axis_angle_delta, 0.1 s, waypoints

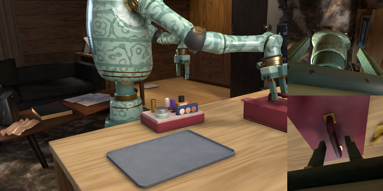R 497 -574 107, 6 -25 -97, 98 22 1, 44. L 347 23 114, 0 0 -100, 0 -100 0, 110. Base. Camera -275 -1447 394, 24 94 -24, 96 -26 -5

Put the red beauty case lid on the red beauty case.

right rotation: -0.99 0.13 0.00 0.7; gripper: 0.4
left position: 0.0 -0.1 0.1
base: 0.0 0.0 0.0
